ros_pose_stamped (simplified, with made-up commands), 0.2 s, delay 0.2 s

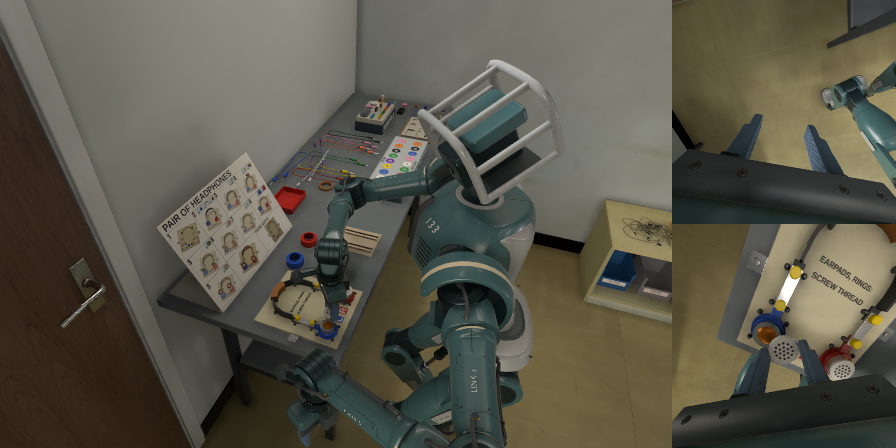R 343 85 64, -1 0 -100, 50 -87 0, 39. L 304 400 66, 1 1 -100, -59 -81 -1, 57. Base. Camera 177 812 950, 16 -76 -62, -98 -20 0
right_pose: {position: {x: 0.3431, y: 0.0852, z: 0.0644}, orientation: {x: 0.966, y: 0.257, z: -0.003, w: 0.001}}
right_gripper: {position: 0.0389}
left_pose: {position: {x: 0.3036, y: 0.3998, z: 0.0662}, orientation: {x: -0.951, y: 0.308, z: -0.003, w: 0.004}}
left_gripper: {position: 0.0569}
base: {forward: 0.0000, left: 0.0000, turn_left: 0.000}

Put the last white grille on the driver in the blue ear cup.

right_pose: {position: {x: 0.3469, y: 0.1108, z: 0.0622}, orientation: {x: 0.966, y: 0.258, z: 0.000, w: -0.002}}
right_gripper: {position: 0.0329}
base: {forward: 0.0001, left: -0.0001, turn_left: 0.000}
